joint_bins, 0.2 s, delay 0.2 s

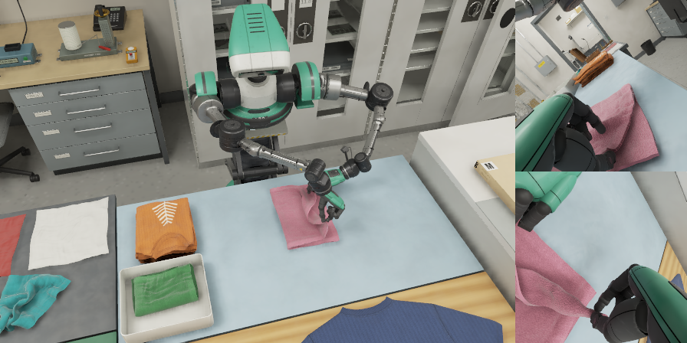R joints 106 -11 -93 41 98 -65 -46, 618 151 897, 29 -27 -92, 0 96 -28, 0, tips 15 40 123, 16 55 124, 7 45 64, -10 42 57, -22 41 52. L joints 66 78 -72 112 142 -49 -85, 426 167 829, 4 -44 -90, -8 90 -44, 15, tips 15 -26 124, 16 -67 125, 7 -43 74, -10 -40 66, -21 -39 60. Torso joints 175. Base. Camera 1487 -236 2077, -69 12 -71, 17 99 -1

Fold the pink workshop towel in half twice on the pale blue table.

128 128 128 127 128 128 128 0 128 128 128 128 128 128 128 128 128 128 128 128 128 128 128 132 127 127 131 117 128 139 38 128 128 128 128 128 128 128 128 128 128 128 128 128 128 128 128 128 128 128
